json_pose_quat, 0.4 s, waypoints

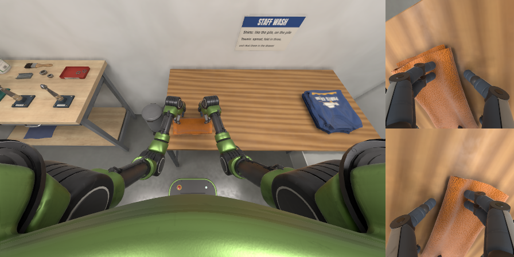R 596 -86 848, -12 -7 -99, -88 -45 13, 53, tips 0 -36 146, 12 35 147, -12 35 147. L 592 91 848, -13 6 -99, 90 -42 -14, 53, tips 0 36 146, 12 -35 147, -12 -35 147. Base. Head 0 63. Camera 98 0 1663, 45 0 -89, 0 -100 0
{"right": {"position": [0.596, -0.086, 0.848], "rotation": [0.059, 0.852, -0.519, -0.033], "gripper": 0.053, "thumb": [0.000, -0.036, 0.146], "index": [0.012, 0.035, 0.147], "middle": [-0.012, 0.035, 0.147]}, "left": {"position": [0.592, 0.091, 0.848], "rotation": [0.059, -0.842, -0.536, 0.039], "gripper": 0.053, "thumb": [0.000, 0.036, 0.146], "index": [0.012, -0.035, 0.147], "middle": [-0.012, -0.035, 0.147]}, "base": [0.000, 0.000, 0.000], "head": [-0.002, 1.099]}

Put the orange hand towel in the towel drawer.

{"right": {"position": [0.593, -0.087, 0.840], "rotation": [0.064, 0.852, -0.519, -0.036], "gripper": 0.045, "thumb": [0.000, -0.029, 0.145], "index": [0.012, 0.030, 0.146], "middle": [-0.012, 0.029, 0.146]}, "left": {"position": [0.589, 0.092, 0.840], "rotation": [0.063, -0.841, -0.535, 0.041], "gripper": 0.045, "thumb": [0.000, 0.029, 0.145], "index": [0.012, -0.030, 0.146], "middle": [-0.012, -0.029, 0.146]}}
